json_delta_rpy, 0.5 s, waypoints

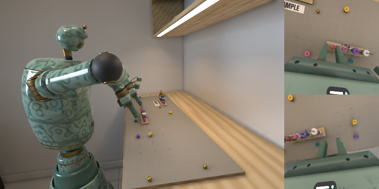R 421 -98 94, 40 2 -91, 5 -100 0, 30. L 454 93 89, 48 2 -88, 4 -100 0, 24. Base. Camera 443 -843 391, 3 97 -25, 100 -5 -8

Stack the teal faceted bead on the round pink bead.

{"right": {"position": {"x": -1.7, "y": 63.8, "z": -17.2}}, "left": {"position": {"x": 39.2, "y": 98.2, "z": 24.3}, "rotation": {"roll": 0.0, "pitch": 0.0, "yaw": 0.6}, "grip": 0.28}, "base": {"forward": -0.1, "left": -0.1, "turn_left": 0.0}}
